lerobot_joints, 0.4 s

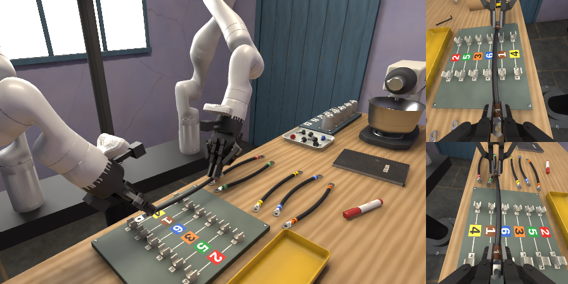R joints -4 36 -8 89 -39 58 119, 576 -138 96, 4 60 -80, 98 11 14, 11. L joints 0 29 -16 100 -34 39 96, 547 84 94, 17 -52 -84, -98 -13 -12, 11. Camera 1055 -333 469, -71 57 -41, 63 78 0
{"right_j1.pos": -4.1, "right_j2.pos": 35.5, "right_j3.pos": -7.9, "right_j4.pos": 88.8, "right_j5.pos": -38.5, "right_j6.pos": 58.0, "right_j7.pos": 118.6, "right_grip.pos": 12, "left_j1.pos": 0.0, "left_j2.pos": 29.1, "left_j3.pos": -15.9, "left_j4.pos": 100.0, "left_j5.pos": -33.7, "left_j6.pos": 38.9, "left_j7.pos": 95.6, "left_grip.pos": 12}

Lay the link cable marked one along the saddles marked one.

{"right_j1.pos": -9.6, "right_j2.pos": 36.9, "right_j3.pos": -7.7, "right_j4.pos": 89.2, "right_j5.pos": -37.4, "right_j6.pos": 60.6, "right_j7.pos": 123.6, "right_grip.pos": 0, "left_j1.pos": 6.2, "left_j2.pos": 31.2, "left_j3.pos": -16.2, "left_j4.pos": 99.3, "left_j5.pos": -33.2, "left_j6.pos": 34.2, "left_j7.pos": 91.0, "left_grip.pos": 0}
